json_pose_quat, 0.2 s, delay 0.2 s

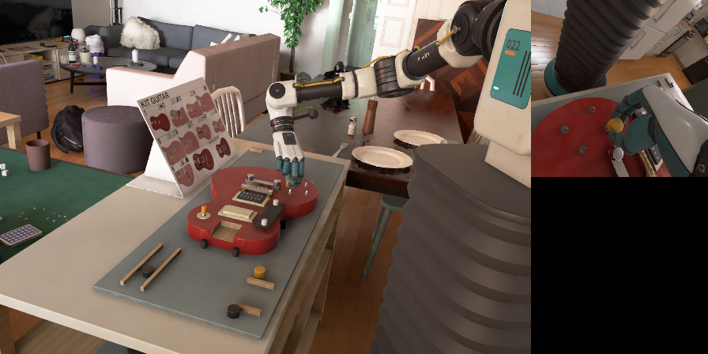R 254 -514 90, 0 0 -100, -14 99 0, 17, tips 15 30 124, 24 62 125, 6 61 125, -10 42 56, -22 41 51. Base. Camera 595 614 604, -21 -89 -40, -98 19 9
{"arm": {"position": [0.254, -0.514, 0.090], "rotation": [0.001, -0.072, 0.997, 0.001], "gripper": 0.017, "thumb": [0.015, 0.030, 0.124], "index": [0.024, 0.062, 0.125], "middle": [0.006, 0.061, 0.125], "ring": [-0.010, 0.042, 0.056], "little": [-0.022, 0.041, 0.051]}, "base": [0.000, 0.000, 0.000]}

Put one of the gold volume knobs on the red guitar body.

{"arm": {"position": [0.252, -0.513, 0.087], "rotation": [-0.001, -0.072, 0.997, -0.003], "gripper": 0.002, "thumb": [0.015, 0.042, 0.121], "index": [0.023, 0.056, 0.124], "middle": [0.006, 0.055, 0.123], "ring": [-0.011, 0.042, 0.057], "little": [-0.021, 0.041, 0.052]}}
